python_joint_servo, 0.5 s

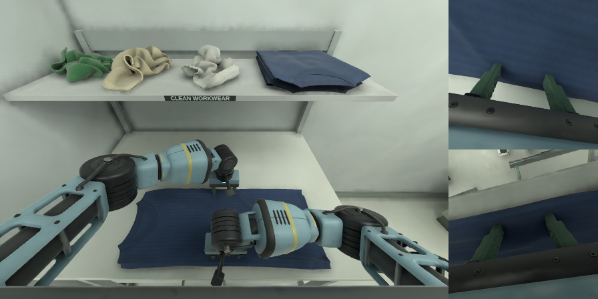R joints 65 16 -89 112 -130 95 94, 286 -6 817, 1 -1 -100, 0 100 -1, 70. L joints 88 4 -99 63 79 -73 -118, 510 0 820, 0 0 -100, 0 100 0, 69. Torso joints 486. Base. Head 0 43. Camera 137 0 1414, 73 0 -68, 0 -100 0
right.servo_j([1.135, 0.271, -1.547, 1.950, -2.265, 1.667, 1.640])
right.gripper.move(0.070)
left.servo_j([1.530, 0.067, -1.737, 1.100, 1.375, -1.270, -2.055])
left.gripper.move(0.069)
torso.move(0.486)
base.move(0.000, 0.000, 0.000)
head.move(-0.001, 0.750)

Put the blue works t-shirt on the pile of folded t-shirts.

right.servo_j([1.131, 0.275, -1.551, 1.946, -2.272, 1.658, 1.637])
right.gripper.move(0.055)
left.servo_j([1.517, 0.060, -1.739, 1.079, 1.370, -1.260, -2.065])
left.gripper.move(0.053)
